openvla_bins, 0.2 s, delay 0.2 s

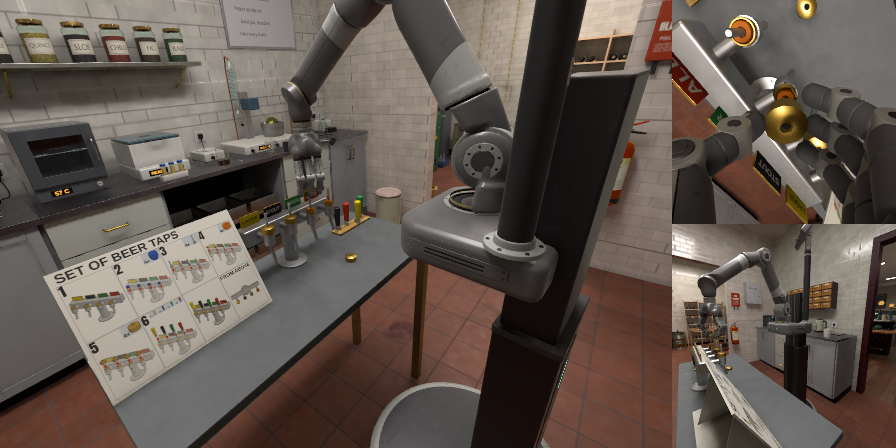R -89 -119 1028, 6 91 42, 26 39 -88, 35, tips 0 -28 175, 30 24 177, 0 30 178, -30 24 177. Base. Camera 1392, -6 -91 -42

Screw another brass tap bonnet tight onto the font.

128 134 131 128 128 128 34 128 128 128 128 128 128 128 128 128 128 128 128 128 128 128
